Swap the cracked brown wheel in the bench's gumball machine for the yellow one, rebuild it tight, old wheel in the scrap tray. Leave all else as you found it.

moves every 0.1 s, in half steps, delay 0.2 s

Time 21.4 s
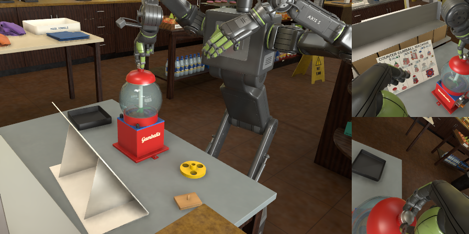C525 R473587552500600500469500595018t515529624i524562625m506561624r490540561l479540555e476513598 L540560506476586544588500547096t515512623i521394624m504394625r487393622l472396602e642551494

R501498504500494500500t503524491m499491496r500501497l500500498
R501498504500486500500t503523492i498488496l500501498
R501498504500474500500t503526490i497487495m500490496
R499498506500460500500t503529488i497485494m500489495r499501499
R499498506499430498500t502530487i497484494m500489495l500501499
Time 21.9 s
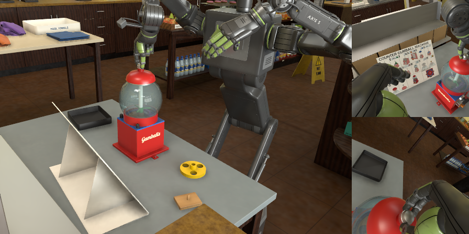C525 R473587552499600500464500593017t516530624i524562625m505561624r491541558l479540552e476512598 L540560506476586544588500547096t515512623i521394624m504394625r487393622l472396602e642551494

R499498506499402498500r499501499e491482542
R499498506500390500500r500501499
R502498506500388500500e459510568
R502500506499388498500
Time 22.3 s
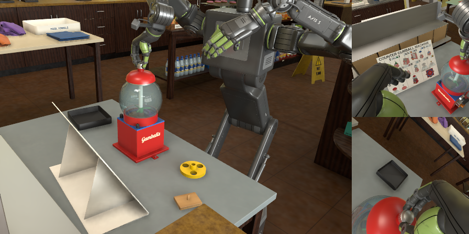C525 R473587552500600500424500565016t517530624i524562625m506560624r490542557l478542551e474510604 L540560506476586544588500547096t515512623i521394624m504394625r487393622l472396602e642551494

R502500506499386498500
R504500505499386498500t499528488r500501500e438558601
R505500504497388500500
R505500504497392500500
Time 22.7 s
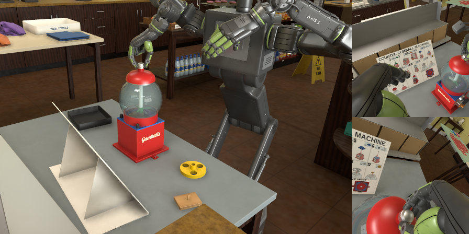C525 R472587552500600500400500498016t518531623i524563625m506560624r490542556l478542551e465513621 L540560506476586544588500547096t515512623i521394624m504394625r487393622l472396602e642551494

R507500502499394498500
R507498502499402498500t498527489i497481493m500487494e482558576
R506498501496412498500
R506498501497416500500
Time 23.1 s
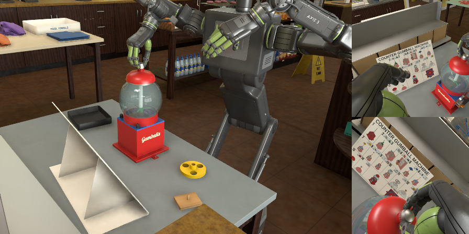C525 R472587552499600501440500420016t517532623i524564625m505562624r490543556l478542551e455528642 L540560506477587544588500547096t515512623i521394624m504394625r487393622l472396602e642551494

R504498502497418500500e489546516
R503498500499418498500e484554499
R501498502500416500500e482558479
R500498500500410500500e480558460
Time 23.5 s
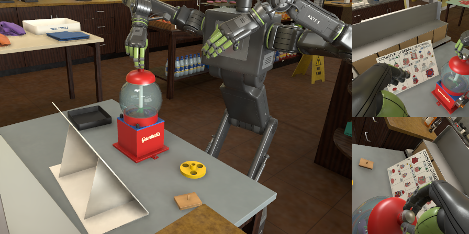C525 R472587552499600500492500400017t514531623i523563625m505562624r490543556l478542551e453538651 L540560506476587544588500547096t515512623i521394624m504394625r487393622l472396602e643551494

R500498500500404500500
R500498500498396501500t503528488i498484494
R503498500498402501500
R503498500500440500500
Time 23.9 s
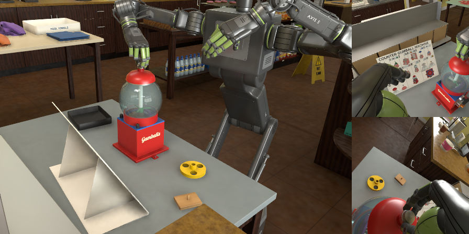C525 R472587552500600501555501417017t514531623i523563625m506562624r490543556l478542551e449549643 L540559506476587544588500547096t515512623i521394624m504394625r487393622l472396602e642551494

hold
hold
R502498503498500501500t502526490i498485494m500489495
Rt502522492i498487495m500490496
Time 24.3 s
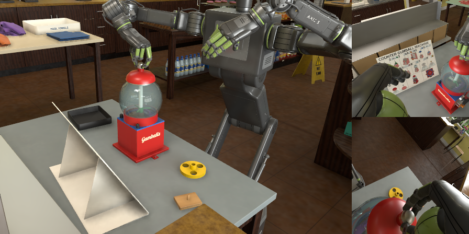C525 R472587552501600500591500459016t514531623i524562625m506561624r490543556l478542551e448550633 L540560506477587544588500547096t515512623i521394624m504394625r487393622l472396602e642551494

Rt503526490i497486495m500489495
Rt502520493i498490496m500491496
R501498502501504502500t500506498i500497499m500497499
R501498502500510500500t500499500i501501500m500501500
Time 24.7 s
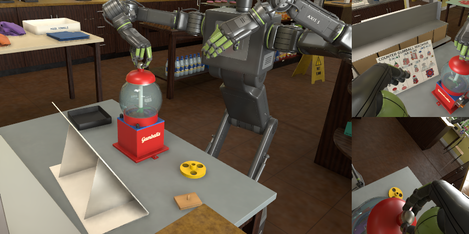C525 R472587552500600500591500459017t514530623i524562625m506561624r490543556l478542551e448550633 L540560506476587544588500547096t515512623i521394624m504394625r487393622l472396602e642551494

R501498502500522500500t500497500i500503500m500503500
R501498502500538500500t500497500i500503500m500503500
R501498504500568500500
R504498505500592500500e508488567
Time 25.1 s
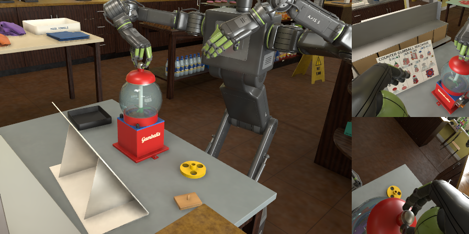C525 R472587551500600500589500454020t514528624i525563625m506563624r490543556l478542551e448550635 L540560506476587544588500547096t515512623i521394624m504394625r487393622l472396602e642551494

R504496505499596498500m500501500r500499502l500499501
R505496504499590498500i499501500m500501500r500498504
R506498501502586499500l500499501e507480522
R504500499502584499500l500500501
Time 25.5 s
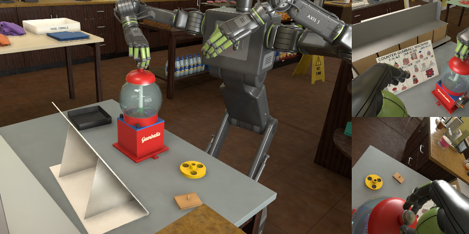C525 R472587552499600500544500410025t514526623i525566625m506566624r490543556l478542551e450549647 L540560506476587544588500547096t515512623i521394624m504394625r487393622l472396602e642551494

R503498500502586499500l501500502
R502498503502590499500e502466466
R502498503500594500500m500499500e506450445
R501498502501600502500
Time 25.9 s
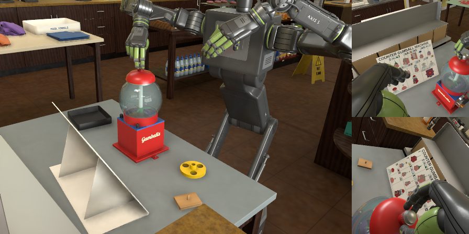C525 R473587552500600501489501401026t514526623i524567625m506567625r490541560l478541552e451544649 L540560506476587544588500547096t515512623i521394624m504394625r487393622l472396602e642551494

R501500502503608500500
R500498500502612499500e523448390
R498498501503614500500t501500500i500499500
R500498503503614500500m500499500e541452397
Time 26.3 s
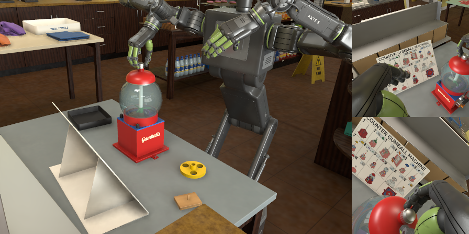C525 R473587552500600500419500441027t514526623i524567625m506567625r490541560l479541554e452534633 L540560506477587544588500547096t515512623i521394624m504394625r487393622l472396602e642551494

R501500502502614499500i500500501m500501500r500500502l500499502e554440409
R500496503501612502500i500501500l500498503e561440422
R500496503501612502500t500500501i500501500r500500503e555458434
R498496501500604500500l501499503e543476448
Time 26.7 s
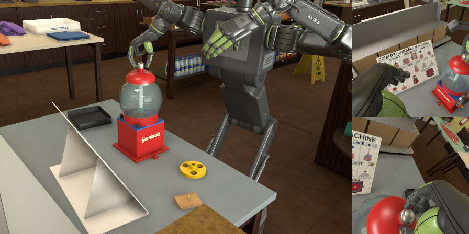C525 R473588552500600500402500522026t514526623i524567625m506566625r490541561l479540554e461523612 L540560506477587544588500547096t515512623i521394624m504394625r487393622l472396602e642551494

R498498501500586500500r500500502
R500498503500572500500r500500502e517498472
R498500504500558500500r500500502l500500501e536474475
R500498503498532501500l500500501
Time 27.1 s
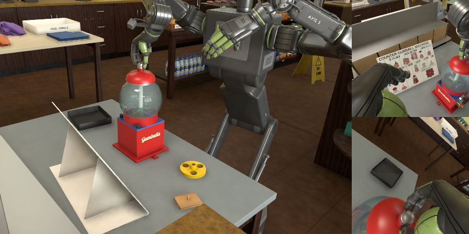C525 R473587552500600500444500583027t514526624i524568625m506567625r490541564l479539558e470517601 L540560506476586544588500547096t515512623i521394624m504394625r487393622l472396602e642551494

Rt501500500
R500498503499500498500e504498499
hold
hold
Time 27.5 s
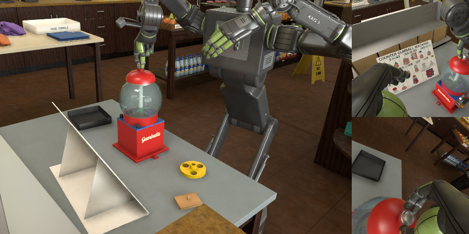C525 R473587552499600500469500595027t515526624i524568625m506567625r490541566l479539559e475513598 L540560506476586544588500547096t515512623i521394624m504394625r487393622l472396602e642551494

R501498504500498500500t500505500i500496500m501496500
R501498504500496500500
R500498503500492500500t500502500i500496500
R500498503500486500500t500499499i500495500m500496500
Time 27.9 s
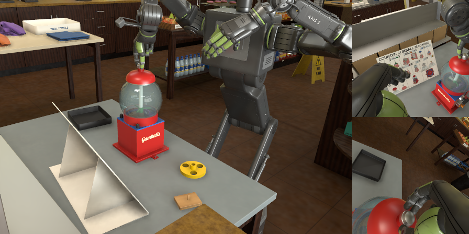C525 R473587552500600500468500595026t515526624i524567625m506567625r490541566l479539559e476513598 L540560506476586544588500547096t515512623i521394624m504394625r487393622l472396602e642551494

R501498504500476500500t500507498i499498499m499498499
R501500504500462500500t501518495i499494498m499494498r500500498l500501498
R500500503500432500500t502529490i498490496m499490495r500500497l501500497
R501498504499404498500t501527491m500491496
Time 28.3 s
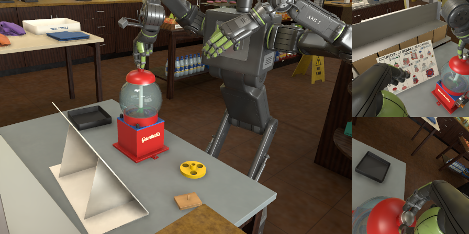C525 R473587552500600500461500592021t516527624i524563625m507563625r490541566l479539559e476512599 L540560506476586544588500547096t515512623i521394624m504394625r487393622l472396602e642551494

R502498506499392498500t501527490i498488496m500490496r500500497l501501497e482484556
R502500506500388500500r500500497l500500497e462506569
R502500506500388500500m500489495
R502500506499388498500i498487495r500500497l500500498
